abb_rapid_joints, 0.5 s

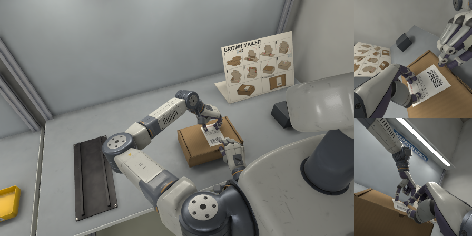R joints -3 14 -66 118 -89 -74 85, 404 -8 106, 86 -3 -51, 50 -17 85, 7, tips 14 30 124, 16 61 125, 6 43 74, -10 41 66, -21 39 60. L joints 73 28 -84 90 96 -56 -36, 517 -14 92, 0 -1 -100, 2 100 -1, 33, tips 17 -24 124, 24 -74 126, 6 -71 125, -10 -41 66, -21 -39 60. Torso joints 671. Base. Camera -62 303 868, 65 -18 -74, -33 -94 -5
T_ROB_R: MoveAbsJ [-2.5,14.1,-66.0,117.7,-88.9,-74.2,84.9], vmax, fine, tool0;
T_ROB_R: g_MoveTo 6.8;
T_ROB_R: Set_thumb [14.4,30.5,124.2];
T_ROB_R: Set_index [15.9,61.0,125.2];
T_ROB_R: Set_middle [6.3,43.4,74.2];
T_ROB_R: Set_ring [-10.0,40.6,66.3];
T_ROB_R: Set_little [-21.4,38.6,59.8];
T_ROB_L: MoveAbsJ [73.0,27.5,-84.3,90.0,95.8,-55.9,-35.9], vmax, fine, tool0;
T_ROB_L: g_MoveTo 33.3;
T_ROB_L: Set_thumb [16.5,-24.1,124.3];
T_ROB_L: Set_index [24.4,-73.7,125.8];
T_ROB_L: Set_middle [6.3,-71.0,125.1];
T_ROB_L: Set_ring [-9.5,-40.7,65.8];
T_ROB_L: Set_little [-20.9,-38.8,59.8];
Set_torso [670.8];
Set_base [0.0,0.0,0.0];

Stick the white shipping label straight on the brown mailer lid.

T_ROB_R: MoveAbsJ [-4.2,14.9,-68.6,119.6,-91.2,-76.3,84.2], vmax, fine, tool0;
T_ROB_R: g_MoveTo 4.3;
T_ROB_R: Set_thumb [14.8,32.4,124.3];
T_ROB_R: Set_index [16.6,60.2,125.2];
T_ROB_R: Set_middle [6.2,43.5,74.3];
T_ROB_R: Set_ring [-10.1,40.6,65.8];
T_ROB_R: Set_little [-21.1,38.6,60.0];
T_ROB_L: MoveAbsJ [72.5,27.3,-84.6,89.2,95.6,-55.8,-36.5], vmax, fine, tool0;
T_ROB_L: g_MoveTo 38.8;
T_ROB_L: Set_thumb [12.4,-19.6,124.0];
T_ROB_L: Set_index [23.1,-71.7,124.6];
T_ROB_L: Set_middle [6.3,-74.6,126.1];
T_ROB_L: Set_ring [-9.5,-40.8,65.8];
T_ROB_L: Set_little [-20.7,-38.7,59.8];
